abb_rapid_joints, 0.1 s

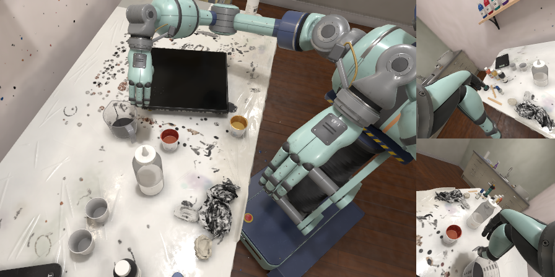R joints 44 66 -20 86 98 -82 -47, 540 -446 186, 11 2 -99, 57 81 8, 26, tips 15 26 124, 21 67 125, 4 67 125, -12 68 122. L joints 120 19 -80 101 84 -99 81, 486 -3 399, 0 0 -100, -100 0 0, 96, tips 15 12 123, 21 -106 124, 4 -106 125, -13 -107 122. Torso joints 302. Camera 776 78 849, -38 -39 -84, -79 60 8
T_ROB_R: MoveAbsJ [44.2,66.4,-19.5,86.4,98.1,-82.3,-47.1], vmax, fine, tool0;
T_ROB_R: g_MoveTo 25.7;
T_ROB_R: Set_thumb [15.0,26.2,124.3];
T_ROB_R: Set_index [20.9,67.0,125.4];
T_ROB_R: Set_middle [4.1,66.8,125.3];
T_ROB_R: Set_ring [-12.4,67.6,121.7];
T_ROB_L: MoveAbsJ [119.9,19.3,-79.6,101.2,84.0,-99.2,80.7], vmax, fine, tool0;
T_ROB_L: g_MoveTo 96.0;
T_ROB_L: Set_thumb [15.1,12.0,123.1];
T_ROB_L: Set_index [21.1,-105.7,124.2];
T_ROB_L: Set_middle [4.0,-106.2,125.3];
T_ROB_L: Set_ring [-12.5,-106.9,121.5];
Set_torso [301.5];

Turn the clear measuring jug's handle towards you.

T_ROB_R: MoveAbsJ [47.3,60.5,-22.3,80.3,96.4,-84.6,-57.6], vmax, fine, tool0;
T_ROB_R: g_MoveTo 26.2;
T_ROB_R: Set_thumb [15.1,25.6,124.5];
T_ROB_R: Set_index [20.9,66.6,125.6];
T_ROB_R: Set_middle [4.1,66.6,125.4];
T_ROB_R: Set_ring [-12.4,67.5,121.7];
T_ROB_L: MoveAbsJ [119.9,19.3,-79.5,101.2,84.1,-99.2,80.7], vmax, fine, tool0;
